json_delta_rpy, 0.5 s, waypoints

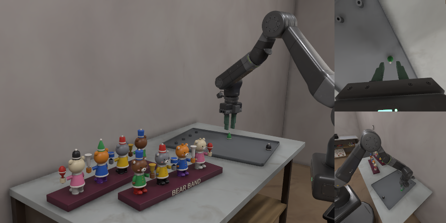R 537 -333 67, 0 0 -100, -53 -85 0, 33. Base. Camera 254 1192 458, 37 -91 -21, -93 -38 2

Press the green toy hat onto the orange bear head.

{"arm": {"position": {"x": -0.1, "y": 0.4, "z": -22.0}, "rotation": {"roll": 0.0, "pitch": -0.1, "yaw": 0.0}}, "base": {"forward": -0.1, "left": -0.1, "turn_left": 0.0}}
